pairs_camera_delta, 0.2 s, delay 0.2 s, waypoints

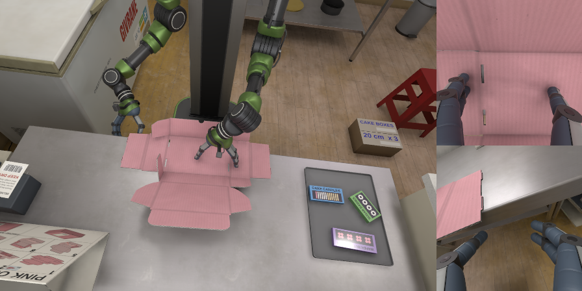R -368 -36 1026, -8 99 11, -97 -10 23, 72, tips 0 -45 145, 12 44 147, -12 44 147. L -5 51 936, -8 66 75, -99 -14 1, 126, tips 0 75 146, 12 -74 147, -12 -74 147. Base. Camera 1624, 8 -51 -85

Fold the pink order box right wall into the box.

R: position x=-5 y=-7 z=-18 rotation rx=+0.5 ry=+8.2 rz=-0.2 grip=+10 thumb thumb_x=+0 thumb_y=-5 thumb_z=+0 index index_x=+0 index_y=+5 index_z=+0 middle middle_x=+0 middle_y=+5 middle_z=+0 | L: position x=+0 y=+5 z=+12 rotation rx=+0.2 ry=+0.4 rz=+0.3 grip=-9 thumb thumb_x=+0 thumb_y=-12 thumb_z=+3 index index_x=+0 index_y=+0 index_z=+0 middle middle_x=+0 middle_y=+23 middle_z=+7 | base forward=+0 left=+0 turn_left=+0.0
